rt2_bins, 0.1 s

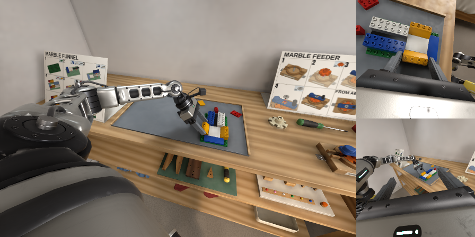R 370 -212 1134, 18 98 -10, 98 -18 1, 110. L 487 260 842, 30 -58 -76, -89 -46 0, 69. Base. Head 43 40. Camera 103 57 1238, 56 52 -64, 68 -74 0

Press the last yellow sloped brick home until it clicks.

0 128 128 128 128 128 128 0 128 128 133 128 128 128 75 128 128 128 128 128
